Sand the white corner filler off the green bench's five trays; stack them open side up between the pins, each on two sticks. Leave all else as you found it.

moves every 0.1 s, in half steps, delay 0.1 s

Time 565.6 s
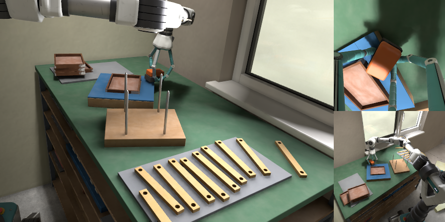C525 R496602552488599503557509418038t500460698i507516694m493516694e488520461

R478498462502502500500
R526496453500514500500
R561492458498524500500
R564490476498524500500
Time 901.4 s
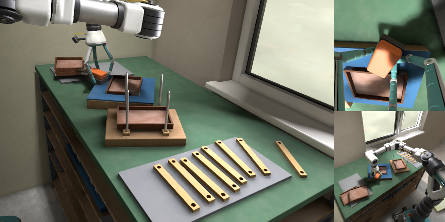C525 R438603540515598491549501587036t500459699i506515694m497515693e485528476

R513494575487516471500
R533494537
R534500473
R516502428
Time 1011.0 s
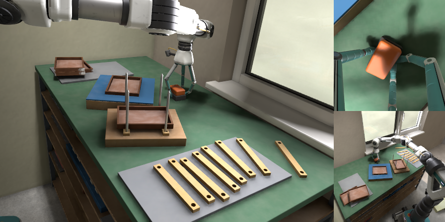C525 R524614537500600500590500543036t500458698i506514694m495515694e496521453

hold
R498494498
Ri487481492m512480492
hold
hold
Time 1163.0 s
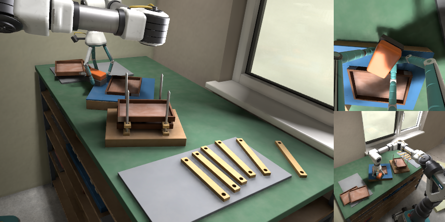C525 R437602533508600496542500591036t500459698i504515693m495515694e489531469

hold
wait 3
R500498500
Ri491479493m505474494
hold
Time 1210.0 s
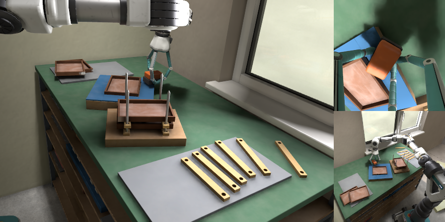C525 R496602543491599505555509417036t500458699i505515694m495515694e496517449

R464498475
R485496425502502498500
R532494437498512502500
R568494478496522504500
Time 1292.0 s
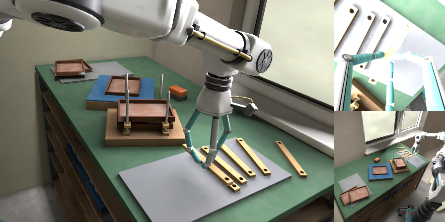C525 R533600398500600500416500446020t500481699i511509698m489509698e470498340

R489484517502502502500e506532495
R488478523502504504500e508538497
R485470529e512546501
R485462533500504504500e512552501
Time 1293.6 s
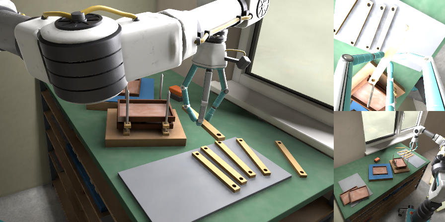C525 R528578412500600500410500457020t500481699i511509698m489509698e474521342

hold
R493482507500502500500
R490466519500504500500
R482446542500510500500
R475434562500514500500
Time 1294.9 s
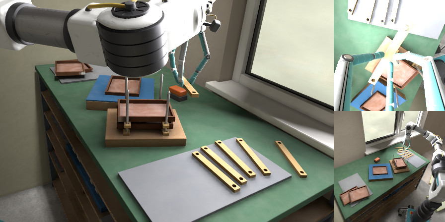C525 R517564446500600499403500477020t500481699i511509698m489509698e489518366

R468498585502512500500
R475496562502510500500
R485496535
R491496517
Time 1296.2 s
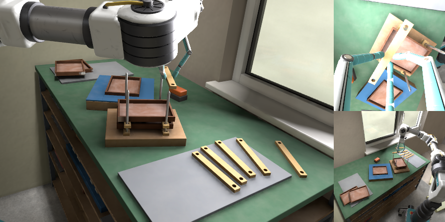C525 R505568463500600501401500485020t500481699i511509698m489509698e492519378

R492526499
R496522498
R498514500
hold
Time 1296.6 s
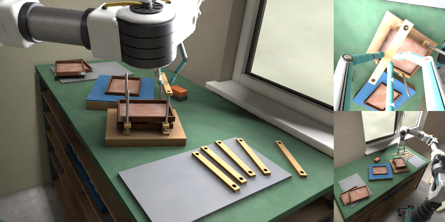C525 R504573463500600500401500485020t500481699i511509698m489509698e492519376

hold
R496498498
hold
hold
R498514500
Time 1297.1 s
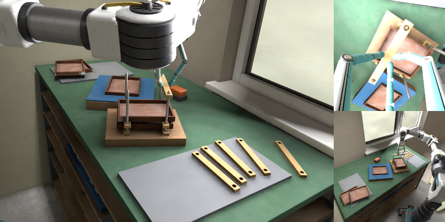C525 R504574463500600500401500485020t500481699i511509698m489509698e492519376

R498532500
R498556498
R498572498
R496574498
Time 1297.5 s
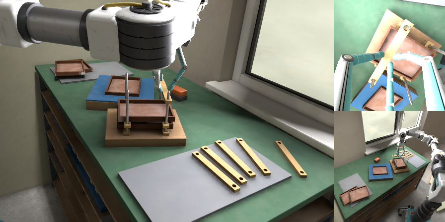C525 R504580463500600500401500485020t500481699i511509698m489509698e492520375

R498564498
R496548498
R498534498
hold
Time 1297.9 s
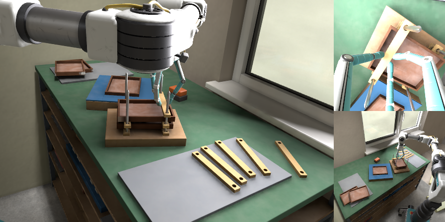C525 R504591463500600500401500485020t500481699i511509698m489509698e491521374

hold
hold
hold
Rt500504499i499497499m502498499
R496498500t500501500i500500501m501500500
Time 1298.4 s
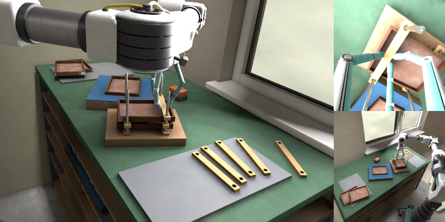C525 R504593463500600501401500485020t500481699i511509698m489509698e491521374

Rt500499500i501500500m499500500
Rt500498500i502501500m498500500
Rt500498500m497501500
Rt500497500i503501500m497501500
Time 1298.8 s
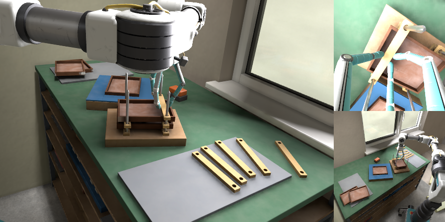C525 R504593463500600501401500485022t500479700i512510699m488510698e491521374

Rt500495500i507502501m493502501
Rt500498500i508502501m493502501
Rt500499500
Rm497501500
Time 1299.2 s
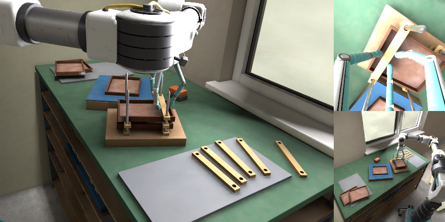C525 R504593463500600500401500485034t500474700i518512699m481512699e491521374

Ri502500500m498500500
Ri501500500
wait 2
R498480498t500499500i501500500m499500500
R498458498
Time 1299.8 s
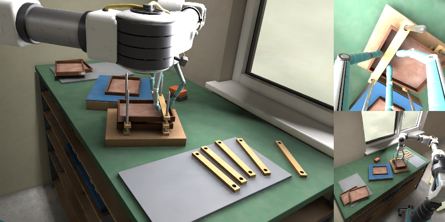C525 R504593463500600500401500485038t500475700i522513700m478513699e491521374

R498426498
R498402498
R499382494
R505376486498498500500
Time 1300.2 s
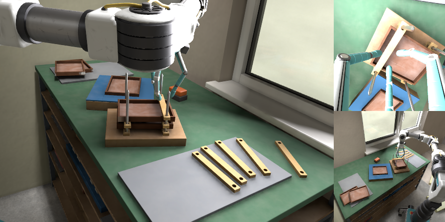C525 R504581463500600501401500485039t500474700i522513700m477513699e491520374

R524396458498492500500
R544426430498488500500
R559460402500484500500
R566484390500482498500
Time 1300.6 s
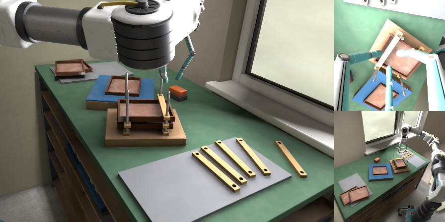C525 R509566455500600500402500480039t500474700i523513700m477513699e491518373

R568508387500480498500
R569528391500480498500
R565548398500480500500e468516433
R561564402500480500500e469520441
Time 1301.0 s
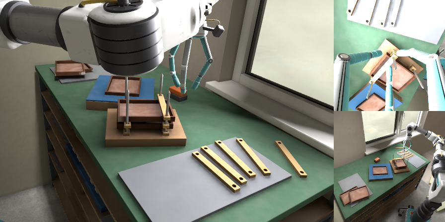C525 R520567438500600500405500469039t500474700i523513700m477513699e486517360

R556578409500480500500e471522448
R552588413498480498500e474512456
R549592417500480498500
R549592419500480498500
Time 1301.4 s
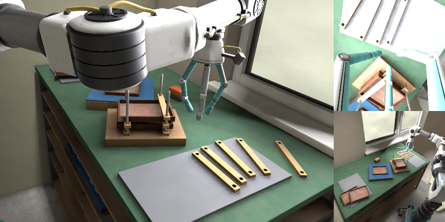C525 R530581423499600500409500459039t500474700i523513700m477513699e481520350

R547588423500482498500
R542580430500484498500
R533564443500486498500
R524546458500490498500
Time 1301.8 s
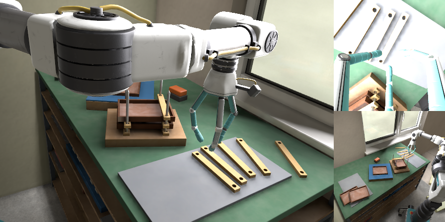C525 R538595410500600500414500449039t500474700i523513700m477513699e477520345

R514526475
hold
hold
hold
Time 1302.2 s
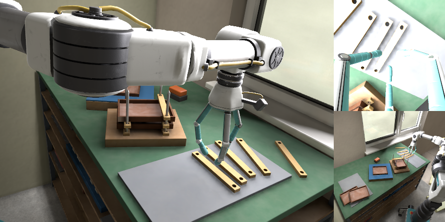C525 R541600406500600500415500447039t500474700i523513700m477513699e476520344

hold
R496512500
R496528498e505512506
R496544498
R498550498
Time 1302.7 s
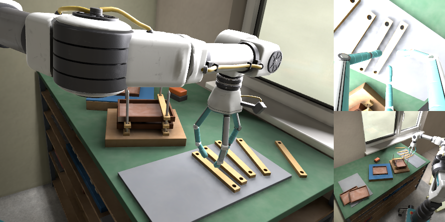C525 R541603406500600500415500447039t500474700i523513700m477513699e476520344

R498546498
R496534498
R496520498
hold
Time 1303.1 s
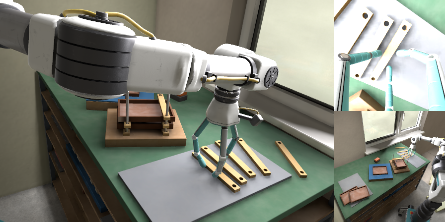C525 R541611406500600500415500447039t500474700i523513700m477513699e477521345

hold
R498496500
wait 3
Rt500503500i497499500m502499500
Rt500509500i493496500m507497500
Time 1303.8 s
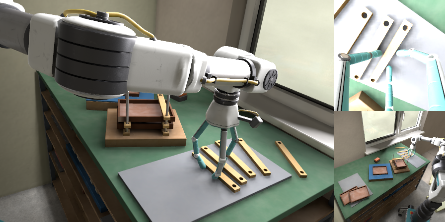C525 R541612406500600500415500447039t500474700i522513700m477513699e477521345

Rt500512500i490494500m510495500
Rt500502499i497498499m502499499
Rt500505498i494495497m505496498
Rt500506497i494495497m504495498
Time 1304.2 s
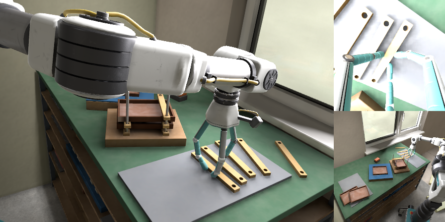C525 R541612406500600500415500447026t500480700i516510699m484511699e477521345

Rt500508498i495495498m505495499
Rt500508498i497495499
Rm503495499
Rt500507498i495495498m504496498
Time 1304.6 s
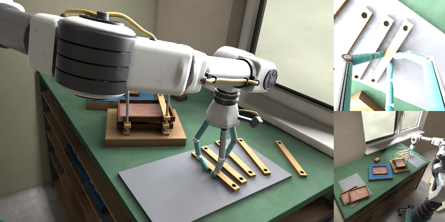C525 R541612406500600500415500447022t500481699i513509698m486510698e477521345

hold
hold
R496478498
R494456501500502500500
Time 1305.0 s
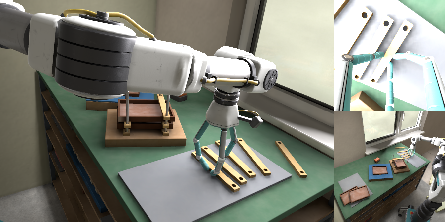C525 R541612406500600500415500447020t500481699i511509698m488510698e477521345

R487426507500504500500
R478402518500506500500i498495499m502495499e500498500
R466386529500510500500e500500500
R457376536500514500500
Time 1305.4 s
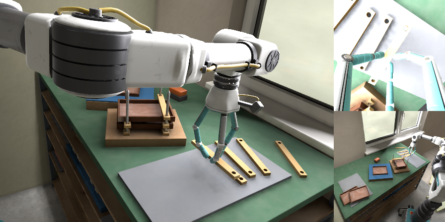C525 R539600408500600500414500449020t500481699i512509698m488509698e476520344

R451372539500516500500
R447372541500516502500i497495499m503496499
R444378547500516502500
R437386554500516502500e523498532
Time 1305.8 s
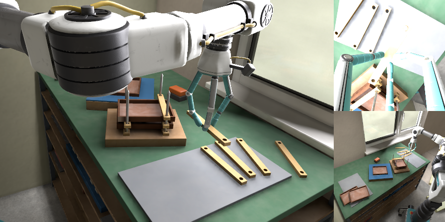C525 R532579414500600500410501456020t500481699i511509698m488510698e476519344

R423408563500516500500e523502534
R410432574500516500500
R401460583498516500500
R396480590500516502500
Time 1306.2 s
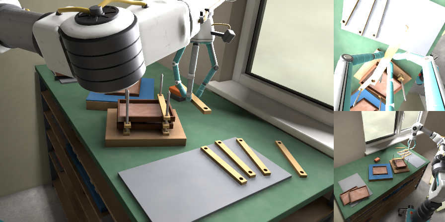C525 R520565425501600500406501465020t500481699i511509698m488510698e479519348

R392492590500516502500
R392496592500516502500
R390498592500516500500
R392498590500516502500
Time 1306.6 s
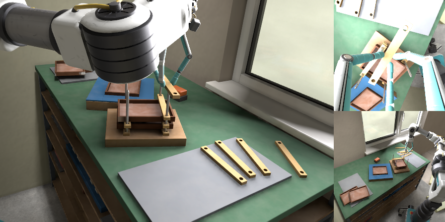C525 R502564440501600500404500474020t500481699i511509698m488510698e484518356

R397498586500516502500
R405498579500514502500
R421498563500512500500
R442498547
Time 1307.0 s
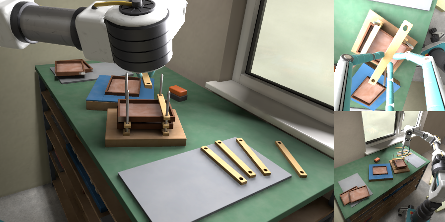C525 R486564455500600499402500482020t500481699i511509698m488510698e490518369

R464496525
R481496512502502502500
R492498503
hold
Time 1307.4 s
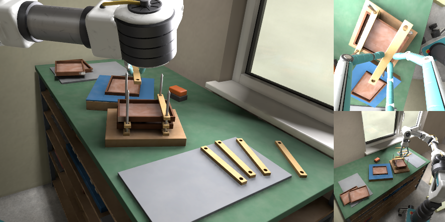C525 R481564459500600500401500485020t500481699i511509698m488510698e492518376

hold
hold
R482504496
R467514493
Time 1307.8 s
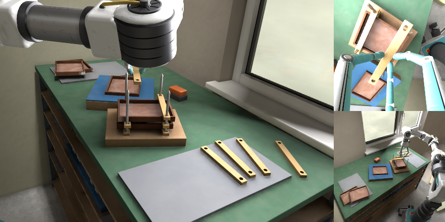C525 R481564459500600500401500485020t500481699i511509698m488510698e492518376

R459524490
R463530491
R475532494
R488530497m502495499
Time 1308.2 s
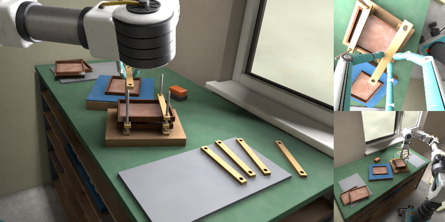C525 R475568458500600500401500485020t500481699i511509698m488510698e491518374

R494526497
R496524498
hold
hold
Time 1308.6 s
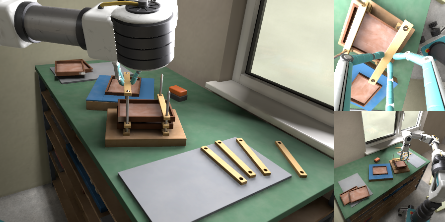C525 R474573458500600500401500485020t500481699i511509698m488509698e491519373

R498500500
hold
hold
R496514498
R496532498
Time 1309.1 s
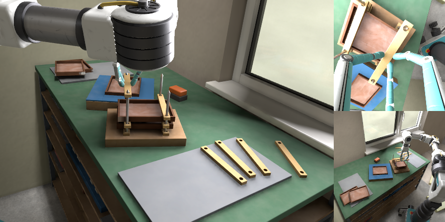C525 R474574458500600500401500485020t500481699i511509698m488509698e491519373

R496556498
R498572498
R498574498
R498566498
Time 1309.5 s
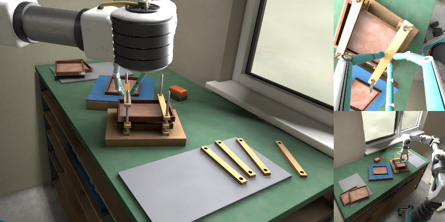C525 R474584458500600500401500485020t500481699i511509698m488509698e491519372

R498550498
R496534500m503496498
R496518500
hold
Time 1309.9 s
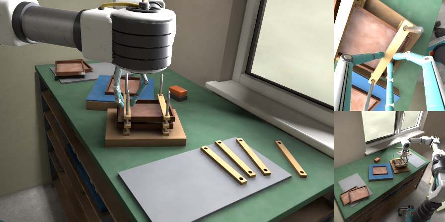C525 R474592458500600500401500485020t500481699i511509698m488509698e490520371

hold
hold
Rt500503499i498498499m501498500
R498498498t500499500i500500501m500500501
Ri501500500m499500500
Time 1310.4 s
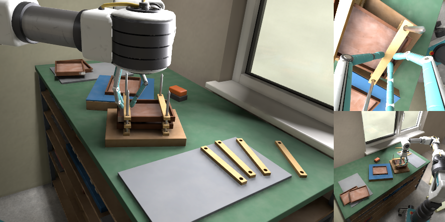C525 R474593458500600500401500485020t500481699i511510698m489510697e490520371

Rt500499500i502500500m498501500
Rt500498500i503501500
Rt500497500i503501500m497501500
Rt500496500i503502500m497501500
Rt500498500i506502500m495501500
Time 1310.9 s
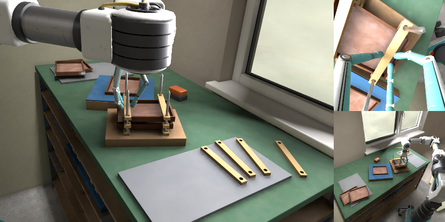C525 R474593458500600500401500485026t500477699i514511699m486511698e490520371

Ri506501501m495501501
Rm495501501
Ri503500500
Ri502500500m498500501
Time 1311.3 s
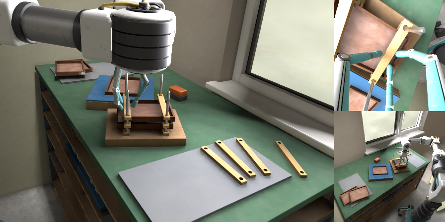C525 R474593458500600500401500485035t500475699i520512699m480512699e490520371

hold
hold
R496480500t500494500i505503500m494503500
R496456500t500488500i510506500m490506500
R496424500t500484500i514508500m486508500
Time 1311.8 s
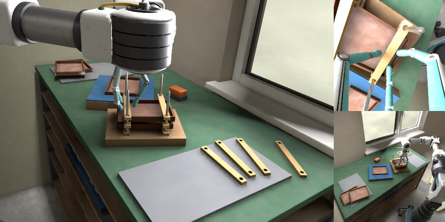C525 R474592458500600500401500485044t500471699i525514699m475514700e490520371

R498396500t500483500i515509500m485509500
R496376504500498500500t500483500i515509500m485509500
R495372514500492500500t500483500i515509500m485509500
R490398541498478500500t500484500i515509500m485509500
